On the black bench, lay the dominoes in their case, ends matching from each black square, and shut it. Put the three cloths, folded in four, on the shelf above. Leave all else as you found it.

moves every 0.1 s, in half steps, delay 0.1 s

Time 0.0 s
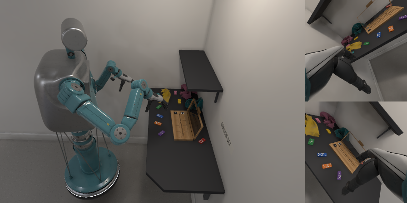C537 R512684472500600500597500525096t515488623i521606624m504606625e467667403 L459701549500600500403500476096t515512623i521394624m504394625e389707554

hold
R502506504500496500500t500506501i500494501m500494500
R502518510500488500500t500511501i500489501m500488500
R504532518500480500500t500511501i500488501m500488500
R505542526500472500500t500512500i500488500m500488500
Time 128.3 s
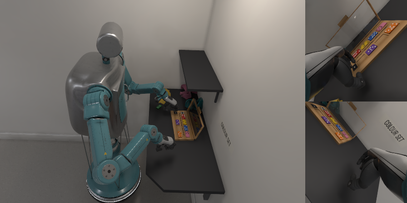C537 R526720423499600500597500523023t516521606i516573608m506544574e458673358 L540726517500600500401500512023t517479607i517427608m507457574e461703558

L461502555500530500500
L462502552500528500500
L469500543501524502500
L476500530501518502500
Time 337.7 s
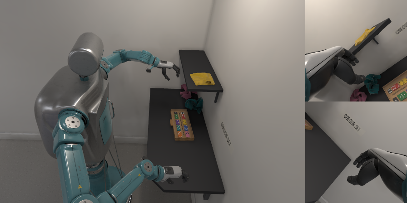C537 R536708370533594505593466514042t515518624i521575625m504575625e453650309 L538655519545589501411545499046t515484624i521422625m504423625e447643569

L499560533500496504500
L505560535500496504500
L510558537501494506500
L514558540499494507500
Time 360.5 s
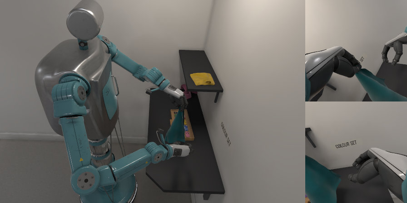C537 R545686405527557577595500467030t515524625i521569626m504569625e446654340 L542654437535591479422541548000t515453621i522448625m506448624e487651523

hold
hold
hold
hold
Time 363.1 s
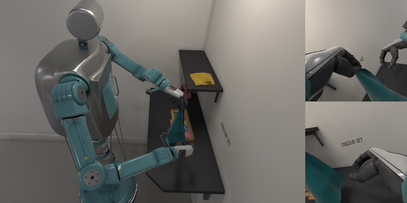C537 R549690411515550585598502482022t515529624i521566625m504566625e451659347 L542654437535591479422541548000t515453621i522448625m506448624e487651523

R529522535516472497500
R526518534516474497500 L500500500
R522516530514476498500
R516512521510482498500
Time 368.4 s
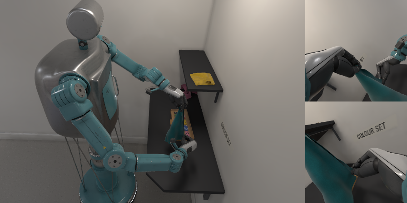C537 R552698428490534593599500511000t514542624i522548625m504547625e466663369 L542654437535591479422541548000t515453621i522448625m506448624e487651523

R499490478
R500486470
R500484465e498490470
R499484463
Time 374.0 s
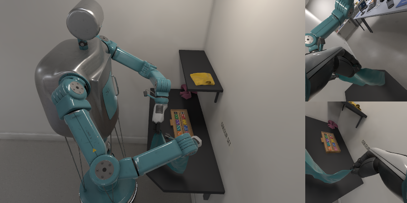C537 R547675387493598516576495565000t514544624i522549625m504548626e467636337 L511669412502600494513506599000t514453621i521448625m506447625e497636506

R497492488486492493500 L490510483505516502500m499513493e506480473
R497492488489494494500 L491510484505514502500e505482476
R496494491489494496500 L492508486503512501500e505484478
R498496495491496495500 L493508490503510501500i497525486e503486483
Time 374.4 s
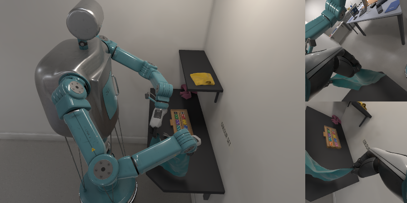C537 R547674384497600506572498569000t514544624i522549625m504549626e467634336 L508671408500600498525502597000t513453621i521449625m507446625e498633500

R500496496494496496500 L494506492503508501500e503486488
R498498496495498498500 Le505486491
R498498496 L498502496500502500500m498515491
hold
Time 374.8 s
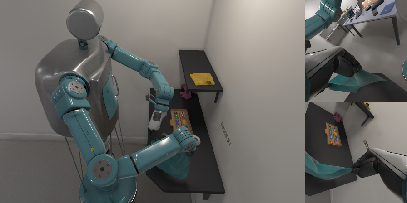C537 R547673382500600500570500571000t514544624i522549625m504549626e467633335 L507673407500600500531500595000t511451620i521452624m508444627e499630497

Li498517490
Lm495519490
Lt511476485i499512492
hold
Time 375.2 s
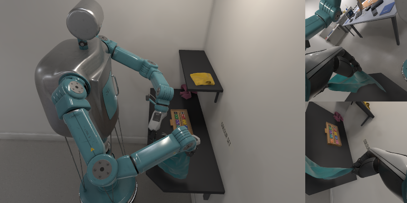C537 R547673382500600500570500571000t514544624i522549625m504549626e467633335 L507673406500600500531500595000t509447618i520460620m511440628e499629497

L500500500
hold
hold
hold
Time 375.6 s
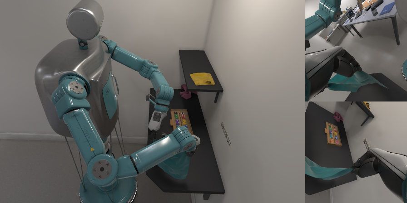C537 R547673382500600500570500571000t514544624i522549625m504549626e467633335 L507673406500600500531500595000t509447618i520460620m511440628e499629497

hold
hold
hold
hold
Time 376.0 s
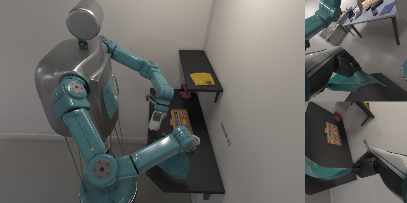C537 R547673382500600500570500571000t514544624i522549625m504549626e467633335 L507673406500600500531500595000t509447618i520460620m511440628e499629497

hold
hold
R502500499 Le505490502
R505498498 L498498501
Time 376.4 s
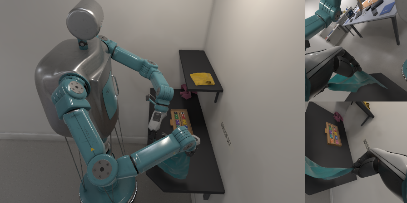C537 R547673382500600500570500571000t514544624i522549625m504549626e467633335 L507673406500600500531500595000t509447618i520460620m511440628e499629497

R508496494 L497498503e507484506
R512496492 L495496504e507484506
R512496492 L494496505e508484507
R513496494 L493496503e507486506
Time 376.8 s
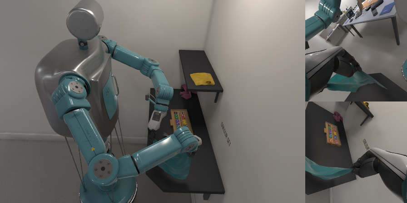C537 R548672381500600500570500571000t514544624i522549625m504549626e468633335 L506672407500600500531500595000t509447618i520460620m511440628e500626498

R511496495 L496498502e506486504
L496498502e505488502
R501500497
hold
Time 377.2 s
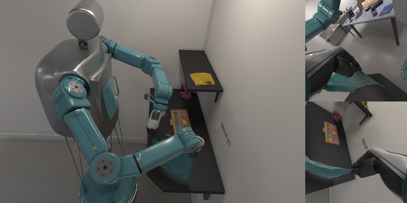C537 R550672380500600500570500571000t514544624i522549625m504549626e469633336 L505672407500600500531500595000t509447618i520460620m511440628e502623499

hold
hold
hold
hold
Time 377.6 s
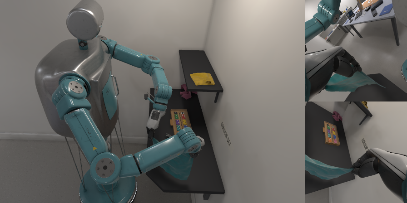C537 R550672380500600500570500571000t514544624i522549625m504549626e469633336 L505671407500600500531500595000t509447618i520460620m511440628e502623499

hold
hold
hold
hold
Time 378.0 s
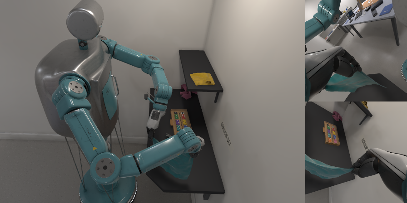C537 R550672380500600500570500571000t514544624i522549625m504549626e469633336 L505672407500600500531500595000t509447618i520460620m511440628e502623499

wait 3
R500498500 L500498500
Re503498497 Le504502498
Re504504494 Le506506499
Re506512495 Le509512500
R502498499e506518495 Le509514500
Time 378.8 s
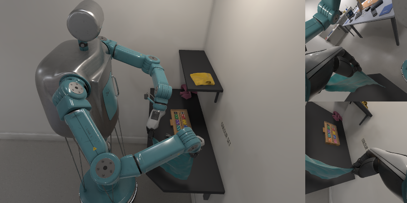C537 R550671380500600500570500571000t514544624i522549625m504549626e470633336 L505671407500600500531500595000t509447618i520460620m511440628e502624500

R502496499e508520494 Le511516500
Re508524494 L500498500e513518499
Re510526493 Le513520499
Re510526493 Le513520499
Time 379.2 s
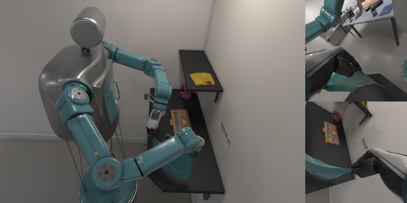C537 R550671380500600500570500571000t514544624i522549625m504549626e471637334 L505671407500600500531500595000t509447618i520460620m511440628e504627500

Re511526495 Le513520499
Re511526495 Le513518499
Re511526495 Le513518499
Re512526497 Le512520497
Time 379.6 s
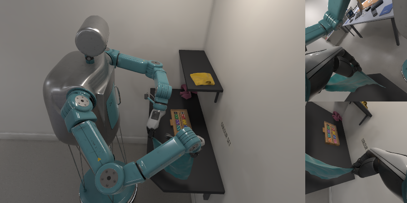C537 R551671380500600500570500571000t514544624i522549625m504549626e473643333 L505671407500600500531500595000t509447618i520460620m511440628e507632500

R500500500e512524497 L500500500e512520497
Re510520498 Le510516498
R500502500e508516499 L500502500e507512497
Re506510499 Le505508498
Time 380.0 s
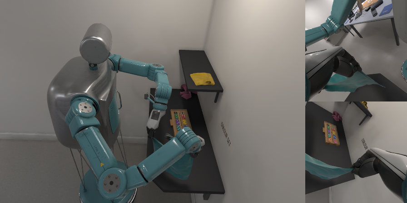C537 R550671380500600500570500571000t514544624i522549625m504549626e475648332 L505671407500600500531500595000t509447618i520460620m511440628e510636500

hold
hold
hold
hold
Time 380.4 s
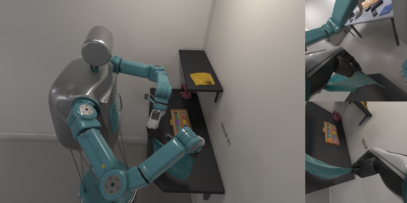C537 R551671380500600500570500571000t514544624i522549625m504549626e476649332 L505671407500600500531500595000t509447618i520460620m511440628e510637499

hold
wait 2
R502500504 L502500504
R504500509500498500500 L504500509e504488509
R510500517 L510500517e506480519
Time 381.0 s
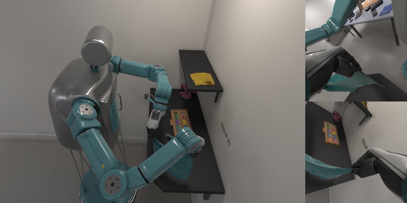C537 R551671380500600500570500571000t514544624i522549625m504549626e476649332 L505671408500600500531500595000t509447618i520460620m511440628e510637500

R515502524 L515500524500502500500e505486522
R520500530 L518500531
R523498536 L521500537
R527500545500498500500 L527500545500502500500
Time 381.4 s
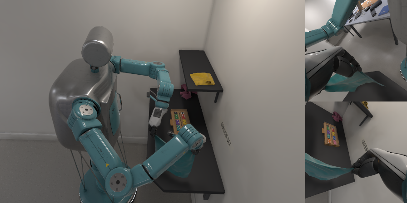C537 R554671385500600500570500572000t514544624i522549625m504549626e480650336 L508671412500600500532500595000t509447618i520460620m511440628e511634505

R529500550 L529500550
R531500554500498500500 L531500554
R534498557499498498500 L532500558502502499500
R535500559499498498500 L533500560
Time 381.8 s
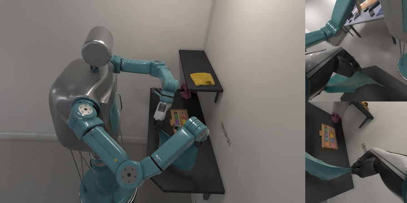C537 R560671395499600500569501573000t513544624i522549625m504549626e488651343 L514671423500600500533501594000t509447618i520460620m511440628e512636514

R536500561500498500500 L533500560501502502500
R535500559500498500500 L535500559
R534498557 L535500559500502500500
R533498555499498498500 L533498555
